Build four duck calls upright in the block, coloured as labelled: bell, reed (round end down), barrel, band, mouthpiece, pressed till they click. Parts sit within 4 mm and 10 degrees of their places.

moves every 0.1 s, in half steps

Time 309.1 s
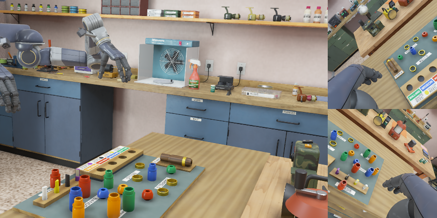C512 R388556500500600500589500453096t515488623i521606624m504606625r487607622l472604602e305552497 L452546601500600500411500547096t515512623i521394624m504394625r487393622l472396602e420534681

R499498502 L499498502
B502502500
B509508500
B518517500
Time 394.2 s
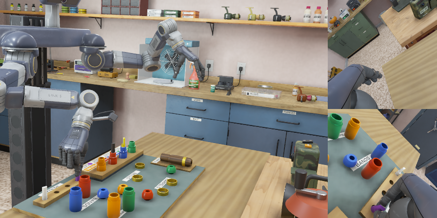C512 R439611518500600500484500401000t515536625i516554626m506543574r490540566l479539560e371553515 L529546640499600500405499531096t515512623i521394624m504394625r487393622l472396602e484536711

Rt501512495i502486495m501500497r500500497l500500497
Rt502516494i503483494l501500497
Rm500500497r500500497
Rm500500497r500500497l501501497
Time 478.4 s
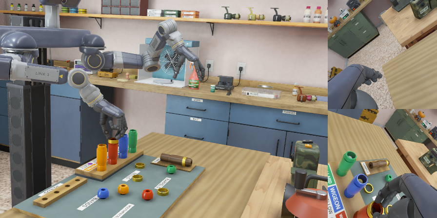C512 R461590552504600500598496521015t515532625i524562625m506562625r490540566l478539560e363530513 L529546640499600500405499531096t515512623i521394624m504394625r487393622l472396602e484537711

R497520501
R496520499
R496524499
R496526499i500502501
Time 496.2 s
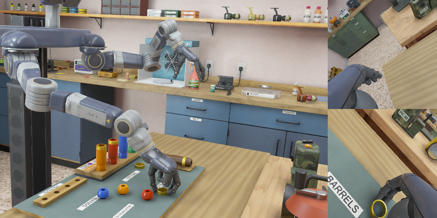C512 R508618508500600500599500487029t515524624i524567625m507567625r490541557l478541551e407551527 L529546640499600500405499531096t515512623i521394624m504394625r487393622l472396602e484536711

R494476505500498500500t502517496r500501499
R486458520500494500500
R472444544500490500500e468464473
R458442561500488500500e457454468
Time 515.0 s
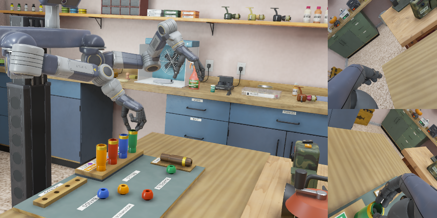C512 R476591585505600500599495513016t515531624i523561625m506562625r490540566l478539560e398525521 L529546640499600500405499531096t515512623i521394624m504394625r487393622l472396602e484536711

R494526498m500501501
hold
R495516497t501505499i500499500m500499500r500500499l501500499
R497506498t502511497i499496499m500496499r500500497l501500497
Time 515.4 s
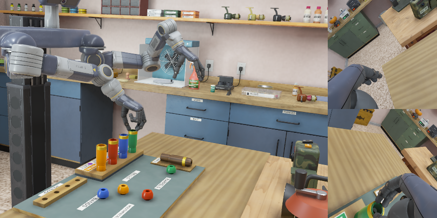C512 R476591585505600500599495513016t514531624i524562625m506562624r490540566l479539559e398525521 L529546640499600500405499531096t515512623i521394624m504394625r487393622l472396602e484537711

R497498498t502514496i499494499m500494498e502488504
R496490499r500500497
R494490501t501509497i499495498m500498499r500500497l501500498
Rt501502499i499496498m500503501l501500498
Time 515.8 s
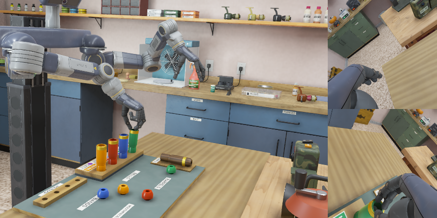C512 R475590585503600500599497513009t515537623i524564626m506557623r490540562l479539556e398523521 L529546640499600500405499531096t515512623i521394624m504394625r487393622l472396602e484537711

R497496501t500494502i499499500m500507503r500500497l500500498
Rm500506502r500501499l499501499
Rt500496501m500502501r500500504l500499503
Rr500500504
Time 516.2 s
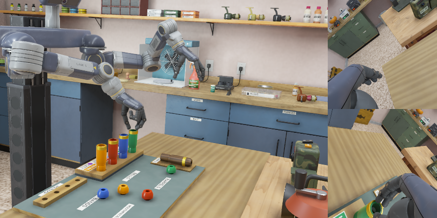C512 R475590585503600500599497513016t515532624i523563626m506563625r490540561l479540555e398523522 L529546640499600500405499531096t515512623i521394624m504394625r487393622l472396602e484536711

Rr500499503
Rr500500502l500500502
hold
hold
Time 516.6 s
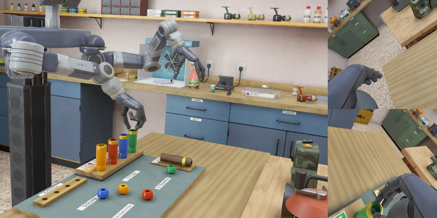C512 R475590585503600500599497513016t515532624i523563626m506562625r491539565l479538559e398523522 L529546640499600500405499531096t515512623i521394624m504394625r487393622l472396602e484536711

R500488493500502500500t500496500i500503499m500504500r499501501
R502476482t500487500i500512499m500513500
R509478455500504500500t500485501i500514500m500515501
R515488428t500489500m500511500
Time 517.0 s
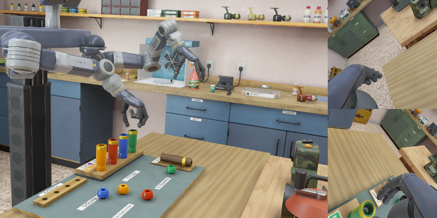C512 R477586580503600500599497511036t515522624i523572625m506573625r490540566l479539559e395521520 L529546640499600500405499531096t515512623i521394624m504394625r487393622l472396602e484536711

R519502409500504500500e462508484
R521516403500506500500m500501500e469516486
R521524403500506500500e475524487
R520526404500506500500e482530490
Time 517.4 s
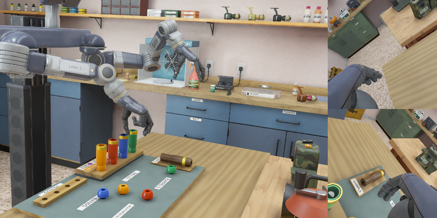C512 R482589560503600500600497507045t515517624i523577626m506577625r490540566l479539559e387524517 L529546640499600500405499531096t515512623i521394624m504394625r487393622l472396602e484536711

R520526404499506502500e484530491
R520528404499504502500e492534494
R521528405500504500500e498538496
R521526405500506500500e506538499
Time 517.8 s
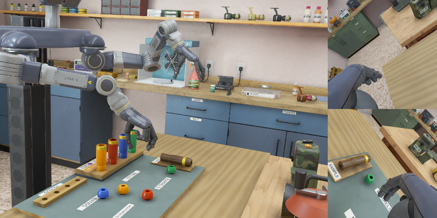C512 R486595538502600500600498504045t515517624i523577626m506577625r490540566l479539559e385532515 L529546640499600500405499531096t515512623i521394624m504394625r487393622l472396602e484536711

R520528404e509538501
R521528405500504500500
R521526405500506500500
R521528405497506501500
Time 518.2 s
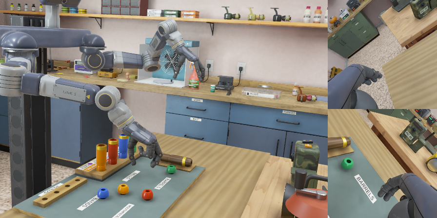C512 R491602517501600501600499500045t515517624i523577626m506577625r490540566l479539559e387540516 L529546640499600500405499531096t515512623i521394624m504394625r487393622l472396602e484536711

R521528405497506501500
R520528414
R513528439498504499500
R505524465498504499500
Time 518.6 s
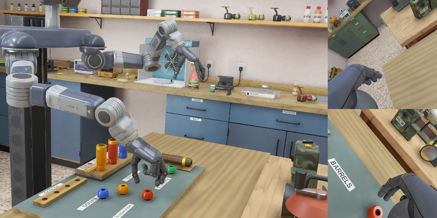C512 R496608499500600501600500496045t515517624i523577626m506577625r490540566l479539559e395548520 L529546640499600500405499531096t515512623i521394624m504394625r487393622l472396602e484536711

R500512486
hold
hold
hold
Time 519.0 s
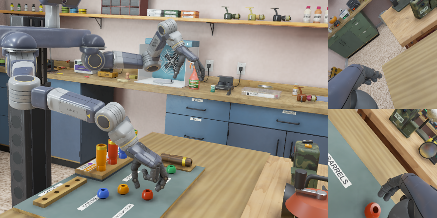C512 R496610497500600500600499495045t515517624i523577626m506577625r490540566l479539559e396549521 L529546640499600500405499531096t515512623i521394624m504394625r487393622l472396602e484536711

R498498499
hold
R499504502
R498516503e509504504
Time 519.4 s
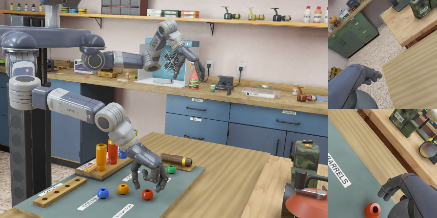C512 R496611497501600500600499495045t515517624i523577626m506577625r490540566l479539559e397549521 L529546640499600500405499531096t515512623i521394624m504394625r487393622l472396602e484536711

R499524502t500505501i500495500m500495500
R499526502
R497522501t500505500i500495500m500495500
Rt500505500i500494500m500495500
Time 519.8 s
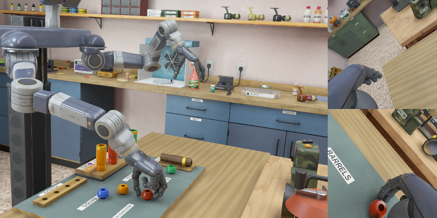C512 R496616497500600500600500495035t515522625i523572626m506572625r490540566l479539559e397552522 L529546640499600500405499531096t515512623i521394624m504394625r487393622l472396602e484536711

Rt500505500i500494500m500495500
Rt500505500i500494500m500495500
Rt500500499i500499500m500495500
Rm500494499
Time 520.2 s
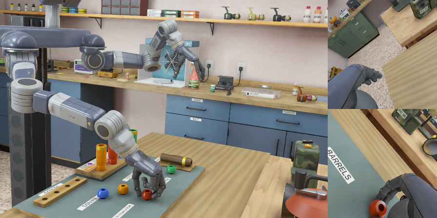C512 R496616497501600500600499495030t515523625i524568626m506567626r490540566l479539559e397552522 L529546640499600500405499531096t515512623i521394624m504394625r487393622l472396602e484536711

Rt501509498i500494499m500497499
Rt502523495i499489497m500494497r500500497l500501498
Rt502524494i499489497m500494497l501500497
Rt502524493i498488496m500491496l501501497
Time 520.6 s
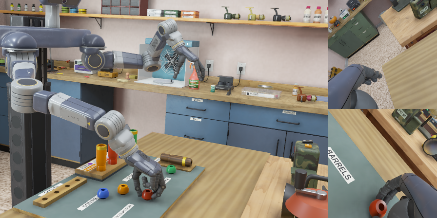C512 R496616497500600500600499495027t515525624i524568626m506567625r490540563l479539557e397552522 L529546640499600500405499531096t515512623i521394624m504394625r487393622l472396602e484536711

Rt502524493i498486496m499489496r500500497l501501497
Rt503525493
R498498503t503526492i498486496r500500497l500500498
Ri498485496r500501497l500500498
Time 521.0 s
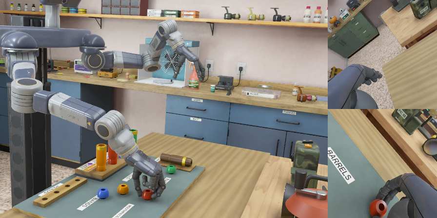C512 R496616497500600500600499495026t515526624i524567626m506566625r490540560l479540554e397552522 L529546640499600500405499531096t515512623i521394624m504394625r487393622l472396602e484536711

Rm500489495l500500498
Rr500501497l500501498
Rl500501498
hold
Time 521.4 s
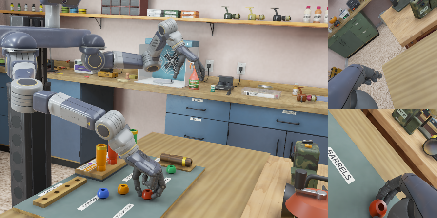C512 R496616497500600500600499495026t514526624i524567626m506566625r490541557l478541552e397552522 L529546640499600500405499531096t515512623i521394624m504394625r487393622l472396602e484536711

R496494502r500501499l500501499
R494480505
R492464512500498500500
R480446532502494501500
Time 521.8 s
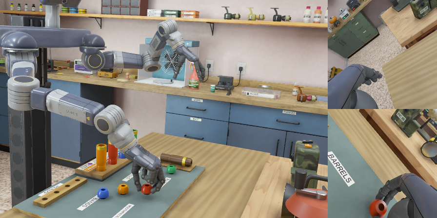C512 R495611499500600500600500497026t514526624i524567626m506566625r490542557l478542551e395550520 L529546640499600500405499531096t515512623i521394624m504394625r487393622l472396602e484536711

R464436556502494501500e449456475
R452438569501494498500t504528491i497484495m500488496r500501499e443452473
R446448579503494499500t504531489i497483494m500487495e439456480
R446454582503494499500t505533487i497481493m499486494
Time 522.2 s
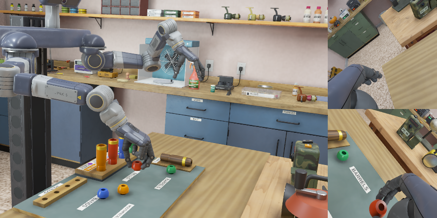C512 R485599515501600501600499501026t515526624i524567626m507566625r490543556l478542551e382540515 L529546640499600500405499531096t515512623i521394624m504394625r487393622l472396602e484536711

R448456583502492501500
R447458585502492501500
R447458585503494499500e461460497
R445460584503494499500e466456501
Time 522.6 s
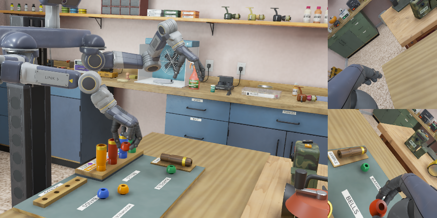C512 R474589533501600501600499506025t515526624i524567626m505566625r490543556l478542551e372531513 L529546640499600500405499531096t515512623i521394624m504394625r487393622l472396602e484536711

R445462584502492501500
R447472580502492501500
R452482574503494499500
R467500552503496499500e487490501
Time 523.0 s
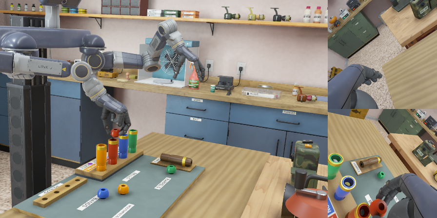C512 R463585549501600502599499511025t515526624i524567626m505566625r490543556l478542551e365525514 L529546640499600500405499531096t515512623i521394624m504394625r487393622l472396602e484536711

R482512529503496499500e502500501
R492512512
hold
Rt503532488
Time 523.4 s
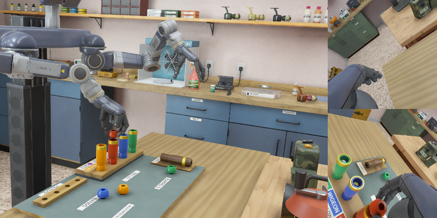C512 R461587551501600503599498512025t515526624i524568626m505566625r490543556l478542551e364525514 L529546640499600500405499531096t515512623i521394624m504394625r487393622l472396602e484536711

hold
hold
R499500502498500499500
R497504501t504529490i497482494m501487495
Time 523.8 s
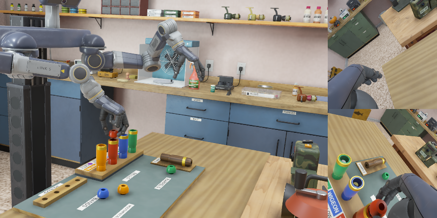C512 R462587552502600503599498513025t514526624i524567626m505566625r490543556l478542551e364525514 L529546640499600500405499531096t515512623i521394624m504394625r487393622l472396602e484536711

R497508501t503523493i497485495m501490496
R497508501
R499508502
R499510502i498486496m500491497
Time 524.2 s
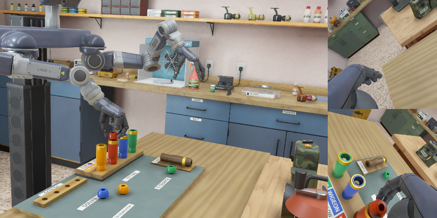C512 R461589551501600503599498513026t514525625i524567625m506566625r490543556l478542551e364526514 L529546640499600500405499531096t515512623i521394624m504394625r487393622l472396602e484536711

R497510501
R497510501t503525492i498485496
R496510502t503526492m500490496
R496510502t504527491i498484495m500489496
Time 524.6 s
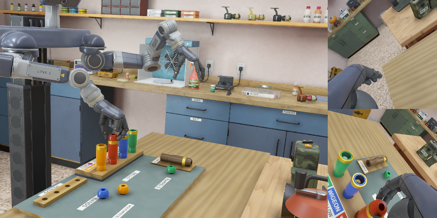C512 R461590552502600503599498513026t514526624i524567626m507566625r490543556l478542551e364527514 L529546640499600500405499531096t515512623i521394624m504394625r487393622l472396602e484536711

R497514501t504530489i497482494m499487495
R498518499t504533487i497481493m499486494
R497522501
R496524499499500502500t505533488
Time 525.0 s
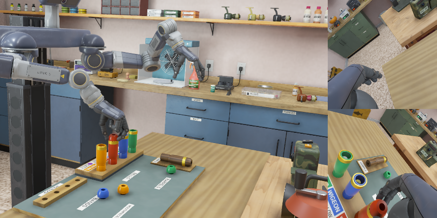C512 R462591552503600502599497512025t514525624i524566625m506565624r490543556l478542551e364528513 L528546640499600500405499531096t515512623i521394624m504394625r487393622l472396602e484536711

R496528499t504533488i498483495
R496532499e506508499
R496536499
R496538499
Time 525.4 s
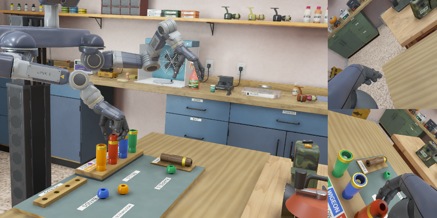C512 R462592552504600502599496513025t514525624i524566625m506565622r490543556l478542551e365528513 L528546640499600500405500531096t515512623i521394624m504394625r487393622l472396602e484536711

R494538498
R501500498500500500500
hold
hold
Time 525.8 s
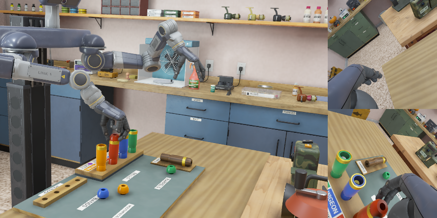C512 R463591551504600502599496512026t514525624i525566625m506565624r490543556l478542551e365528513 L529546639499600500405499531096t515512623i521394624m504394625r487393622l472396602e484537711

hold
hold
R497504501
hold
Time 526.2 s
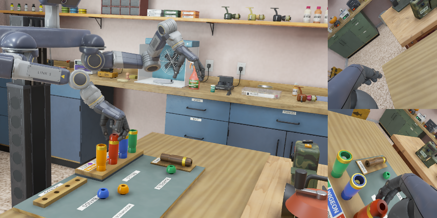C512 R462591552504600502599496512026t514525624i525566625m506565624r490543556l478542551e365528513 L529546640499600500405499531096t515512623i521394624m504394625r487393622l472396602e484536711

Rt502517496i498491498m500493498
R497500501t500501500i500499500m500499500
R497498501t500499500i500501500m500501500
Rt500498500i500503500m500503500
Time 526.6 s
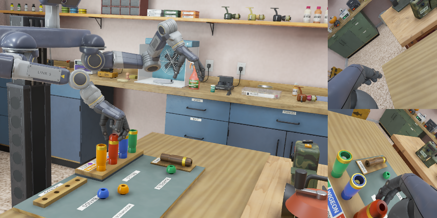C512 R462591551504600502599496512029t514523625i525568626m506567624r490543556l478542551e364528513 L529546640499600500405499531096t515512623i521394624m504394625r487393622l472396602e484536711

Rt500497500i500504500m500504500
Rt500494499i500507499m500508500r500499502l500499501
Rt501496500i499505500m500506501r500497503l500500503
Rt501498500r500498506l500499503
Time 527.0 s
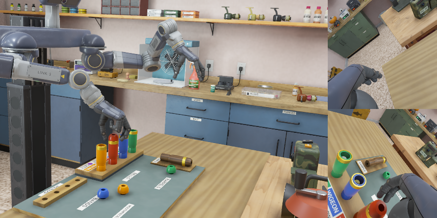C512 R462591551504600502599496513041t514518624i524574625m506574625r490541558l478541553e364528513 L529546640499600500405499531096t515512623i521394624m504394625r487393622l472396602e484536711

Rt501501500r500499504l501498506
Rr500500503
Rr500500502l500500503
R499492502t500498500i500503500m500503500r500500502l500500502
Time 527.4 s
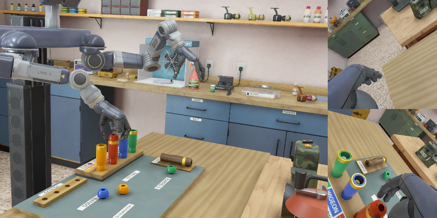C512 R462591551504600502599496512041t515519624i524575626m506574625r490540563l478540558e364528513 L529546640499600500405499531096t515512623i521394624m504394625r487393622l472396602e484536711

R499476502r500500502
R499466494r500500502e502480504
R502462487500502500500r500500502l501500501e498478503
R509474465500506500500r500500502e499490502
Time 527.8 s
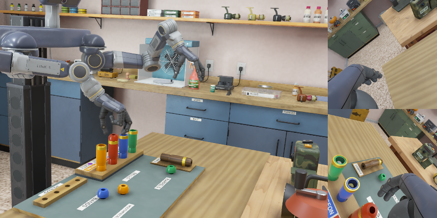C512 R463584549504600502599496512045t515517624i524577626m506577625r490540565l479539559e364524514 L529546640499600500405499531096t515512623i521394624m504394625r487393622l472396602e484536711

R517496439499506502500
R524514419501506503500
R526526413501508503500
R527532412499508502500
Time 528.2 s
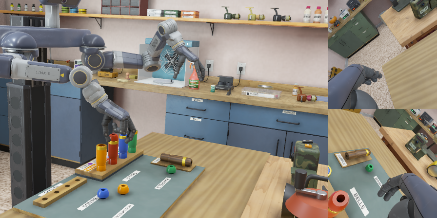C512 R469588531502600502600498506046t515517624i524577626m506577625r490540566l479539560e365529513 L529546640499600500405499531096t515512623i521394624m504394625r487393622l472396602e484536711

R526534413497508501500e521532498
R524538415497508501500e527530499
R525544418497508501500e529534500
R522554425500506500500e535542502
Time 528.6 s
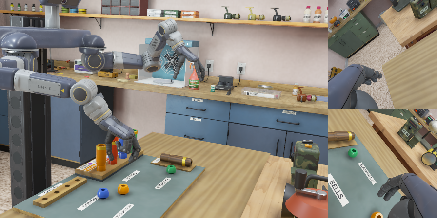C512 R474597513501600501600499500046t515517624i524577626m506577625r490540566l479539560e370536513 L529546640499600500405499531096t515512623i521394624m504394625r487393622l472396602e484537711

R520562436499506502500
R512562455497508501500
R505550479497506501500
R502526494498504499500
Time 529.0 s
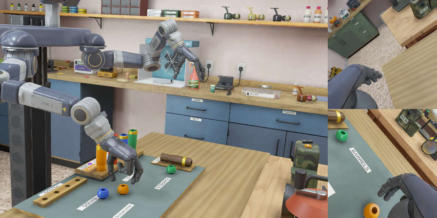C512 R477609504500600500600500496046t515517624i524577626m506577625r490540566l479539560e375544514 L529546640499600500405499531096t515512623i521394624m504394625r487393622l472396602e484536712

hold
R497500501
hold
hold
R499510502
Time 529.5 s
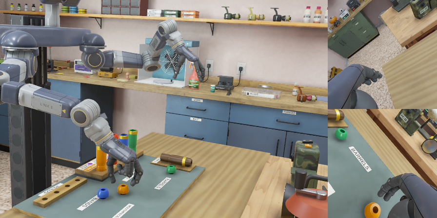C512 R477610504500600500600500495046t515517624i524577626m506577625r490540566l479539560e375545514 L529546640499600500405499531096t515512623i521394624m504394625r487393622l472396602e484536712

R499522502t500504500i500495500m500496500
R498528503t500505500i500494500m500495500
R499526502i500494500
R499516502t500504500i500494500m500495500
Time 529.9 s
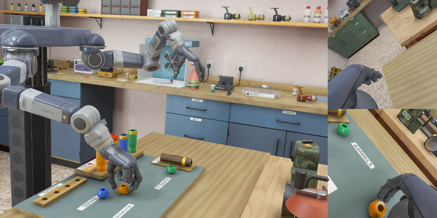C512 R477616504500600500600500496037t515521624i524572626m506573625r490540566l479539560e375549515 L529546640499600500405499531096t515512623i521394624m504394625r487393622l472396602e484536712

Rt500503500i500494500m500495500
Rt500503500i500494500m500495500
Rt500504500i500493499m500495500
Rt500499500i500499499m500495500
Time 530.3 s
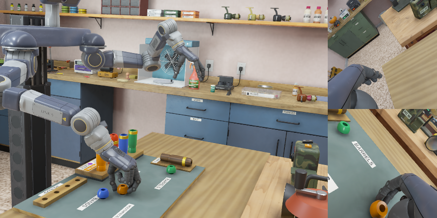C512 R477616504500600500600500495030t515522624i524566626m506567625r490540566l479539560e375549515 L529546640499600500405499531096t515512623i521394624m504394625r487393622l472396602e484536712

Rm500495500
Rt501513497i499493498m500496498r500500499l500500499
Rt503526493i498487497m500492496r500500497l500500497
Rt502527493
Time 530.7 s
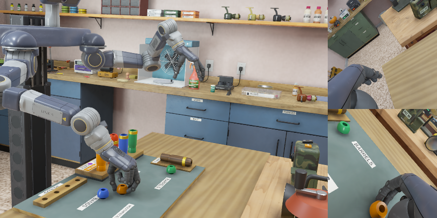C512 R477616504500600500600500495028t515522624i524565625m506565625r490540565l479539559e375549515 L529546640499600500405499531096t515512623i521394624m504394625r487393622l472396602e484536712

Rt502524493i498487496m500491496r500500497
R497496501r500500497l501501498
R497484501l501501498e505486496
R498466503r500500497l501501498
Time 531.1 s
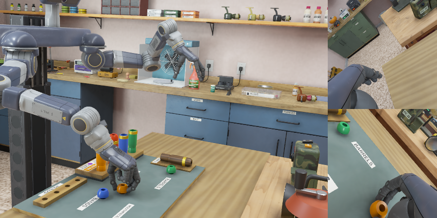C512 R477615504500600500600500495026t514524624i524565625m506566625r490540561l479540555e375548515 L529546640499600500405499531096t515512623i521394624m504394625r487393622l472396602e484536711

R493440510t503523493r500500497l500500498
R486420517502500501500
R477416530503500499500r500501497l500500498e477448494
R468422546
